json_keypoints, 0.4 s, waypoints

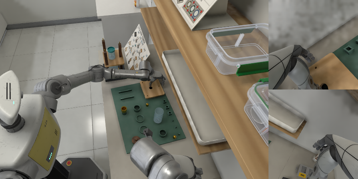R 658 -170 529, 0 0 -100, 100 0 0, 104, tips 9 -10 133, 25 112 135, 7 113 135, -11 113 131. L 704 611 69, -1 -1 -100, -97 -25 1, 85, tips 10 0 134, 26 -102 136, 7 -102 136, -11 -43 71. Base. Camera 510 -342 1200, 1 62 -78, 100 -1 0
{"right": {"points": [658.3, -169.5, 648.7, 596.2, -169.7, 528.8, 719.9, -169.7, 528.5], "thumb": [8.8, -9.9, 133.1], "index": [24.9, 112.2, 134.9], "middle": [6.5, 112.7, 135.3], "ring": [-11.4, 113.1, 131.3]}, "left": {"points": [705.2, 611.6, 189.4, 653.5, 597.5, 69.9, 755.1, 624.1, 68.9], "thumb": [10.4, -0.5, 134.1], "index": [26.0, -101.6, 135.8], "middle": [7.2, -101.8, 135.7], "ring": [-10.5, -43.3, 71.1]}, "base": [0.0, 0.0, 0.000]}

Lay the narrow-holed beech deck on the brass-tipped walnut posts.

{"right": {"points": [657.6, -169.4, 649.1, 595.4, -169.5, 529.3, 719.1, -169.5, 528.9]}, "left": {"points": [710.9, 608.0, 183.4, 659.8, 594.7, 63.5, 761.3, 621.2, 63.2], "thumb": [10.5, -1.2, 134.1], "index": [26.0, -101.0, 135.8], "middle": [7.2, -101.1, 135.7], "ring": [-10.6, -43.4, 71.0]}, "base": [-0.1, 0.2, 0.000]}
